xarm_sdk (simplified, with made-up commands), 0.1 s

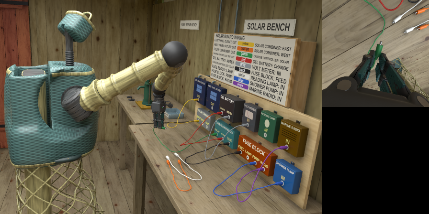R 562 -39 148, 3 -4 -100, -76 -65 0, 14. Base. Camera -95 -1675 726, 36 90 -26, 93 -36 5
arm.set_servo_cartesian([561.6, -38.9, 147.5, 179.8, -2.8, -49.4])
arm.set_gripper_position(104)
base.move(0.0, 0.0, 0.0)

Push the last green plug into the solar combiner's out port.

arm.set_servo_cartesian([584.5, 9.4, 139.0, 179.9, -2.9, -42.9])
arm.set_gripper_position(0)
base.move(0.1, 0.0, 0.0)
